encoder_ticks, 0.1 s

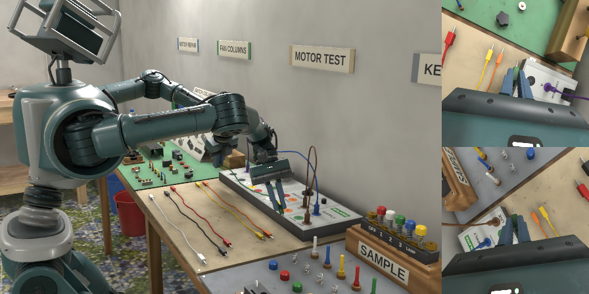R joints 102 21 -120 79 87 -90 -15, 540 -226 88, 4 -51 -86, -93 29 -21, 11. L joints 100 21 -117 78 86 -91 -22, 541 209 87, 5 48 -88, 97 17 15, 11. Torso joints 361. Base. Camera -63 -1224 572, 38 89 -26, 92 -40 -1
3205,2291,679,2943,3033,1020,1879,11,3189,2284,713,2941,3022,1016,1800,11,361,0,0,2048

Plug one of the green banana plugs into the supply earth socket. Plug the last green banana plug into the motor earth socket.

3240,2360,696,3017,3038,1083,1997,0,3207,2335,755,2996,3039,1065,1888,0,359,0,0,2048
